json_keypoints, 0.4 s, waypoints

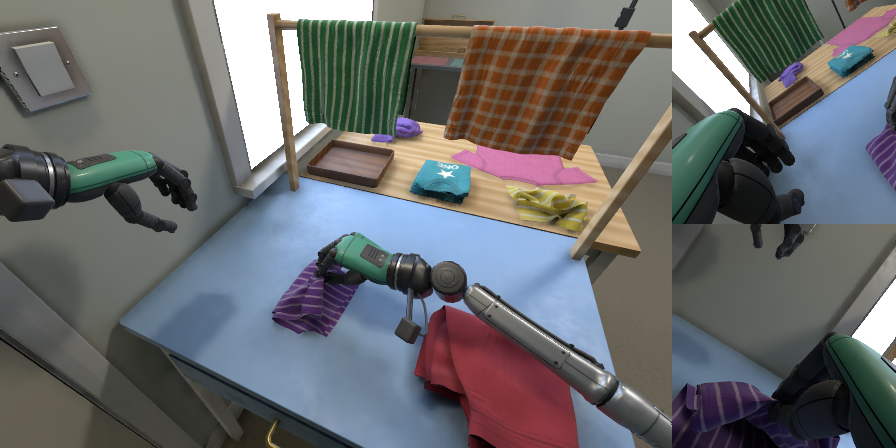R 511 76 858, 23 64 -73, 29 68 68, 0, tips 14 37 125, 17 51 126, 3 48 126, -13 47 121, -27 49 109. L 472 276 1018, 28 -22 -93, -87 36 -34, 24, tips 15 -27 124, 21 -66 125, 4 -67 125, -12 -67 121, -27 -69 109. Base. Head 6 32. Camera 155 9 1282, 76 8 -64, 10 -100 -1
{"right": {"points": [483.7, -0.9, 946.2, 508.3, 69.1, 851.4, 514.0, 82.7, 864.9], "thumb": [14.3, 36.8, 125.2], "index": [16.8, 51.5, 125.5], "middle": [3.3, 47.9, 126.0], "ring": [-12.5, 46.6, 121.2], "little": [-27.3, 48.8, 109.5]}, "left": {"points": [438.2, 302.1, 1130.2, 452.8, 283.9, 1010.4, 491.3, 268.0, 1025.7], "thumb": [15.1, -27.0, 124.1], "index": [21.0, -66.1, 125.2], "middle": [3.8, -66.8, 124.8], "ring": [-12.2, -66.9, 121.4], "little": [-27.5, -68.6, 109.4]}, "base": [0.0, 0.0, 0.000], "head": [0.100, 0.551]}

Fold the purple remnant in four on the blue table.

{"right": {"points": [482.8, -2.6, 942.3, 503.6, 57.6, 840.1, 509.8, 72.4, 852.0], "thumb": [18.1, 66.0, 112.4], "index": [19.9, 35.3, 119.2], "middle": [4.7, 39.6, 121.5], "ring": [-12.5, 46.5, 121.1]}, "left": {"points": [438.2, 302.1, 1130.2, 452.6, 284.0, 1010.3, 491.4, 268.0, 1025.8], "thumb": [14.9, -26.7, 124.2], "index": [21.0, -66.9, 125.2], "middle": [3.8, -67.2, 124.7], "ring": [-12.2, -67.0, 121.4], "little": [-27.4, -68.4, 109.4]}, "head": [0.098, 0.551]}
